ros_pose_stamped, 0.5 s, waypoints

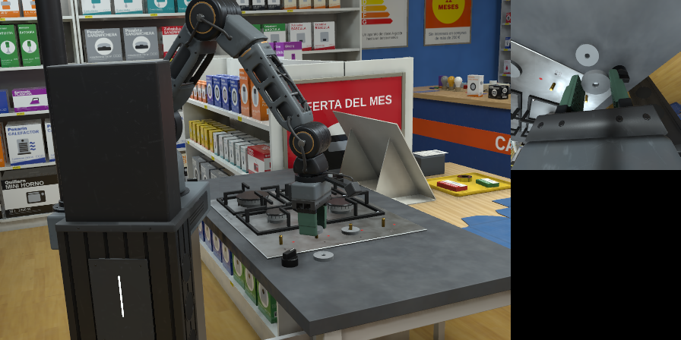R -85 -391 77, 0 -1 -100, -94 34 0, 42. Base. Camera -1248 -454 470, 96 15 -22, 14 -99 -5
pose: {position: {x: -0.0847, y: -0.3911, z: 0.0768}, orientation: {x: 0.576, y: -0.817, z: 0.002, w: 0.003}}
gripper: {position: 0.0418}
base: {forward: 0.0000, left: 0.0000, turn_left: 0.000}

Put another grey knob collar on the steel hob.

pose: {position: {x: -0.0081, y: -0.3125, z: 0.0825}, orientation: {x: 0.587, y: -0.809, z: -0.001, w: -0.002}}
gripper: {position: 0.0297}
